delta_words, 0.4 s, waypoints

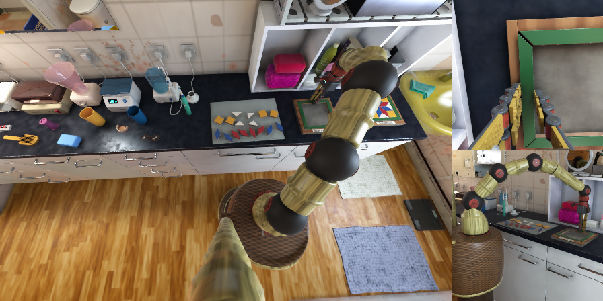R 554 772 635, 0 100 0, 7 0 -100, 20. Camera 812, 0 93 36, 100 0 0

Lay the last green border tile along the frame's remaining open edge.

R down 1 tipaway 0 open 15
